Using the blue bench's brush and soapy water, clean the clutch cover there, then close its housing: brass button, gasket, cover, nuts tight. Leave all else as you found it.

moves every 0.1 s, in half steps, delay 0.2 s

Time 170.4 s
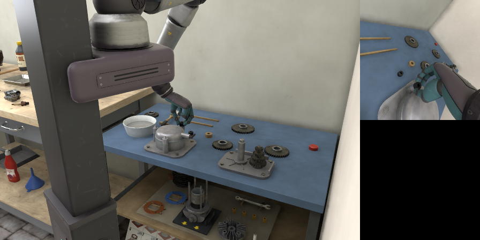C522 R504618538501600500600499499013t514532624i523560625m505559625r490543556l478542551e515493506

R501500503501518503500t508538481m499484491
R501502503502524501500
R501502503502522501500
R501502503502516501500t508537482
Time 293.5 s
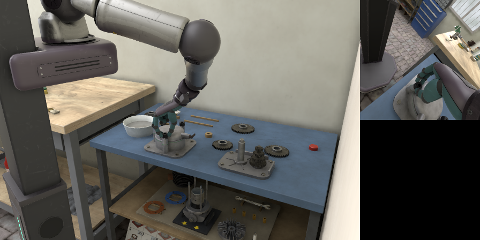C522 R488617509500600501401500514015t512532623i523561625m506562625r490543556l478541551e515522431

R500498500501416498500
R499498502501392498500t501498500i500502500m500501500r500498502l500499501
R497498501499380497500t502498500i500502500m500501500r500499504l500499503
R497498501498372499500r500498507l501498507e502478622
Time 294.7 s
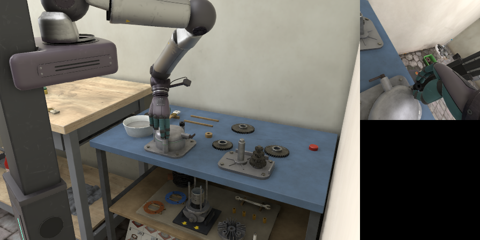C522 R488617509500600501511501401027t515526624i523568625m507568626r490541565l478539559e516511476

R497498498499368497500
R497498498501370498500
R498498499501370498500e483452537
R498498496501370498500
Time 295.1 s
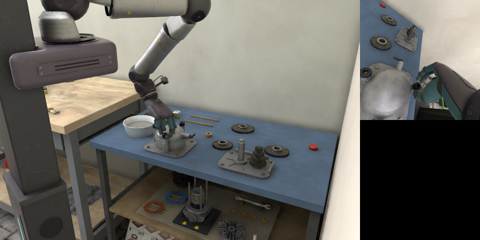C522 R488616509500600500578500438028t515526624i523568625m507568626r490540566l478539559e513503487

R497498498501368498500e490452518
R497498498500368500500
R497498498500368500500
R498498496501370498500e501458488
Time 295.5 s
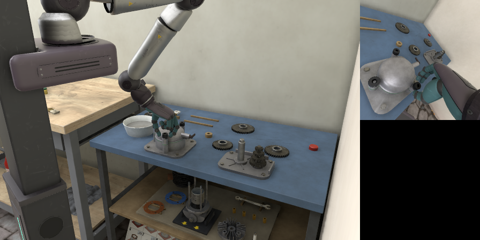C522 R488616509500600501599500511028t515526624i523568625m507568626r490540566l478539559e511494492

R499498497501370498500
R499498497503368499500
R501498498502368501500
R499500497500372500500
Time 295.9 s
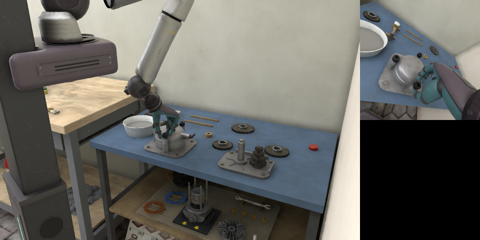C522 R488616509500600500563500578028t515526624i523568625m507568626r490540566l478539559e510486492

R502500497501376498500e490470508
R503500495501378498500e473480540
R504500498500376500500
R501500498498374499500
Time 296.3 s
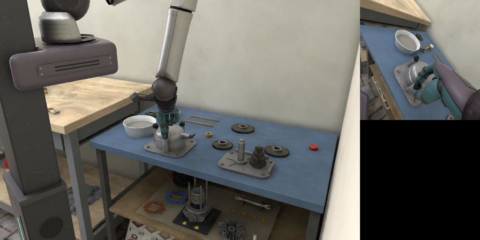C522 R488616509500600501501499600028t515526624i523568625m507568626r490540566l478539559e510479489

R500500500498372499500
R500500500498370499500
R500500500499368502500
R500498500497368501500
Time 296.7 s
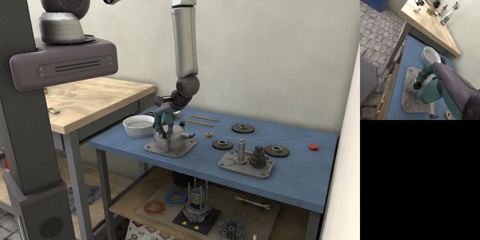C522 R488616508501600501427500568028t515526624i523568625m507568626r490540566l478539559e503478501

R498498499497368501500
R497498501498382499500
R497500501500402500500
R498500499500436500500
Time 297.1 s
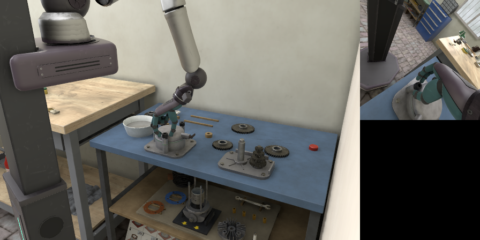C522 R489616508500600501400500496028t515526624i523568625m507568626r490540566l478539559e488481517

R499500497
hold
R498500499500498500500
hold
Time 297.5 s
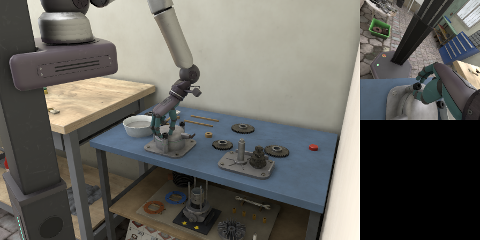C522 R488616509500600501412501453028t515526624i523568625m507568626r490540566l478539559e478483525

R498498499
Rt500505500i500493500m500494499
R501498498500504500500i500490500
R501500498500512500500t500505500i500493500m500494500
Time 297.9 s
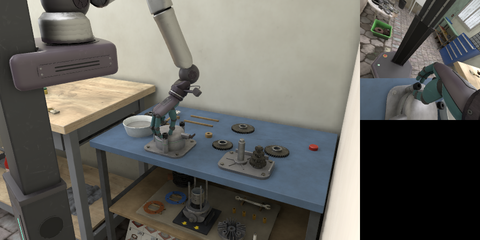C522 R488616509500600501412500452028t515526624i523568625m507568626r490540566l478539559e478483525

R501500498500524500500t500505500i500495500m500495500
R501500498500538500500t501510497i499496498m499496498
R501500498502564501500t503525490i498488495m499489494r500500497l501500498
R501500498502588501500t505537482i497481492m499483491e568490449
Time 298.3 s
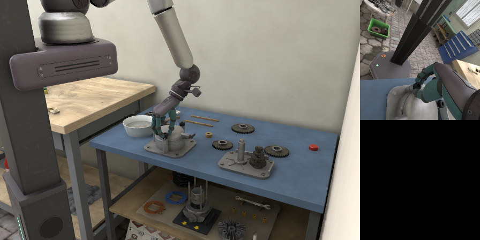C522 R488616509500600500410500457017t515530625i524561626m507562626r490540566l478539559e479483525

R499500497502610501500t505536482i497481492m499483491r500500497l501500497
R499498497502624501500t505537481i496481491m499482490r500500497
R499498497502630501500t504535482i495483492r500500497l501500498e587478407
R499498497502632501500t504533484i496483493m498483492r500500497l500500498
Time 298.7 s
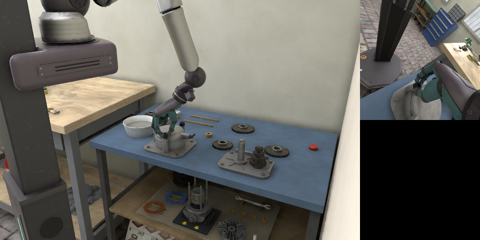C522 R489617509500600501400500502013t515533624i525559625m507562625r490540563l479539557e489482517

R498498499500632500500t504531485i496484494m497484492r500500497l500500498
R500498500499630502500t504530486i497485494l500500498
R500498500501626503500t503528487m501486493r500501497l500501498e562504397
R500498500502622501500t502527488m501487494l500501498
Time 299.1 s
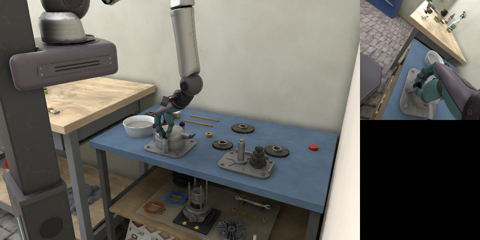C522 R488617509500600501430500571012t516533624i525559625m505561624r490540560l479539554e503478501

R500498500500622500500i497485494m501488494
R500498500500624500500i497486494r500501499l500501499
R500498500500628500500t502527489i497487495l500501499
R501498498498630499500
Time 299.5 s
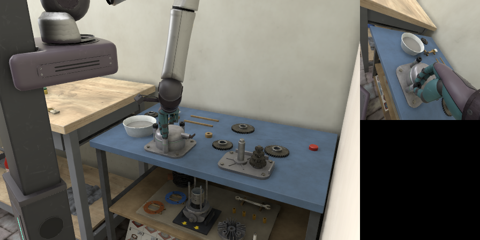C522 R488617509499600501496499600013t516532624i524559625m506561624r490541557l478540552e511480487

R501500498498632499500t502527489m499488495r499501499l500501499
R501500498498632499500
R502498497498632499500
R502498497498632499500
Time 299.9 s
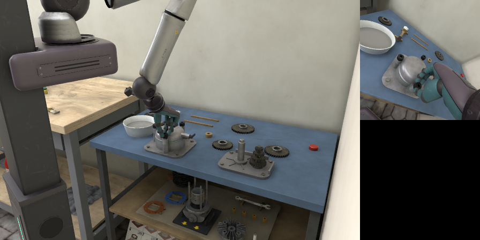C522 R488617509499600501566500575013t516532624i524559625m506561624r490542557l478541551e512487489

R502498497498632499500e504550493
R502498497498632499500
R502500497500632500500
R501498496500634500500
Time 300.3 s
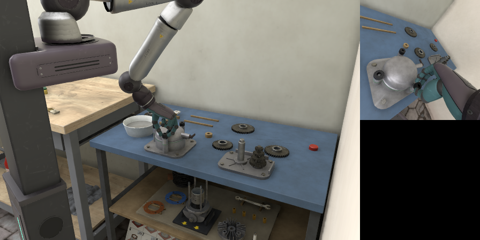C522 R488617509500600501600500507013t515532624i524559625m505561625r490542556l478542551e511495491

R501498496499634502500e516550458
R501498496499632502500
R501498496499632502500e518554437
R501498496500632500500
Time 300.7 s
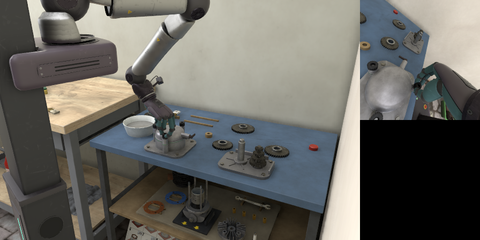C522 R488617509500600501575501434013t515532624i524559625m505561625r490542556l478542551e514503486

R501500496500632500500
R501500496502632501500
R501498496501632503500
R501498496501632503500e511538399
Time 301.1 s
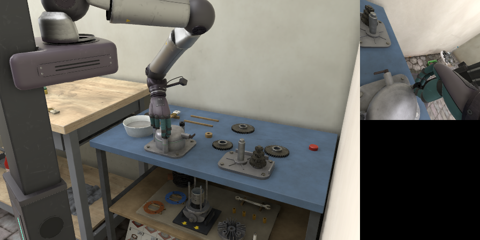C522 R488617509501600501506500400013t515532624i524559625m505561625r490542556l478542551e516512476

R501498496502630501500
R501500496500630500500
R501500496500632500500t501527489m501487494r500501500
R499500497500630500500e486526367
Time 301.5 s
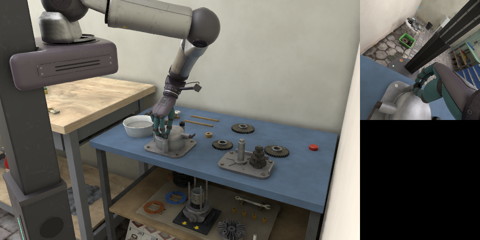C522 R488617509500600500434500425013t515532624i524559625m505561625r490542556l478542551e518518459

R499498497502614501500
R501498498502592501500
R501498498503558499500t505526490m498486493
R501500498501528498500
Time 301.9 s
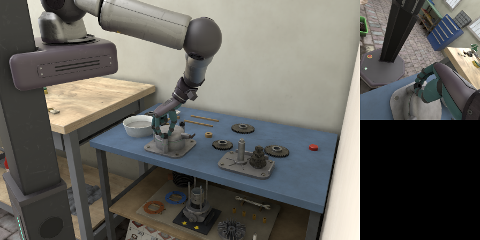C522 R488617509500600500402500483013t513533623i524559625m507562625r490543556l478542551e516522438

hold
hold
R500498500
hold
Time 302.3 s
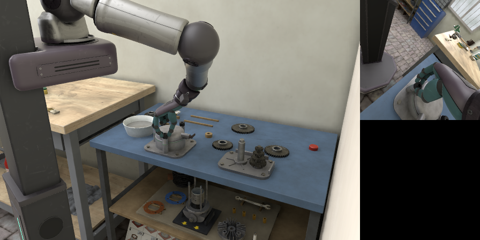C522 R488617509499600500401499517013t513533623i524559625m506563625r490543556l478542551e514523430

R500498500501496498500t503514495i498492497m500491496
R500500500501492498500t500501500i500499500m500499500
R500500500501484498500t500498500i500502500m500502500
R500500500501474498500t499496500i500503500m500504500
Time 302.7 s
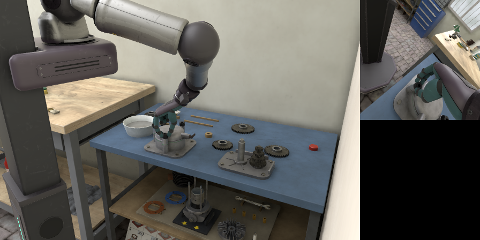C522 R488617509499600500401499517013t513533623i524559625m506562625r490543556l478542551e514523430

R501500498499454497500t500494500i500506500m500506500r500499502l500499501
R498500499499430497500t501494500i499506500m500506500l500498504
R498498499499406497500t501496501i499505500m500502500r500498506l501497504e515490599
R497498501501386498500t501499501i499502500m501499500r500499504l501498505
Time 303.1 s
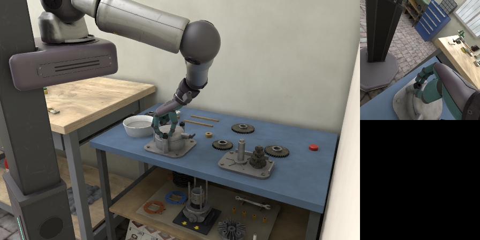C522 R489617509499600501400499503021t513529624i524564625m506567625r490543556l478542551e516523434

R497498501500374500500l501500503
R497498501498370499500r500500502l500500503
R497498501498368499500t501500500r500500502l500500503
R499496502499368497500r500500502l500500502e492466605
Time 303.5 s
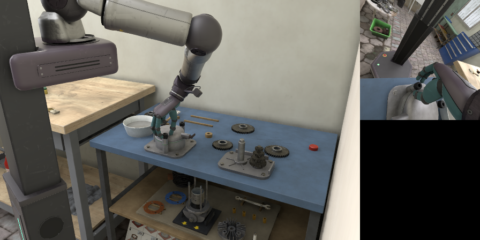C522 R489617509500600501417501445028t514526625i523568625m506568625r490541562l478539556e518520452

R498496499498368499500r500500502l501500502
R498498499499368497500r500500502
R497498501498370499500e485458576
R496498499500370500500
